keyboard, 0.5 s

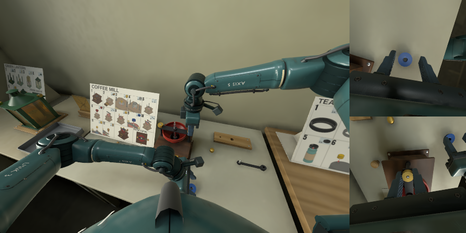R 67 374 336, 1 100 1, -12 1 -99, 22. L 71 508 166, 50 86 -8, -15 0 -99, 53. Base. Head -2 41. Camera 558, 0 66 75, 100 0 0

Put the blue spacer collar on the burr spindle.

R> z11
